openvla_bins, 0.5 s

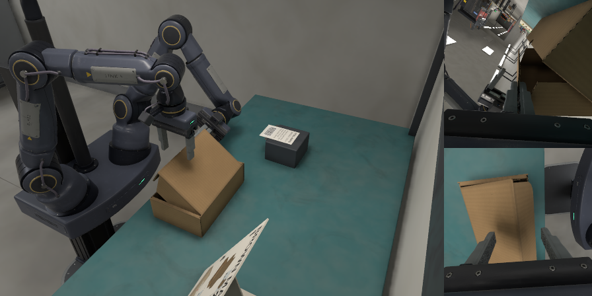R -119 4 912, 1 79 61, -86 -30 41, 75. L -75 -29 1039, -45 48 -75, 75 66 -2, 2. Base. Camera 724, -4 -80 -59

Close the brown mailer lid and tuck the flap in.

141 147 148 127 124 128 173 128 128 128 128 128 128 0 128 128 128
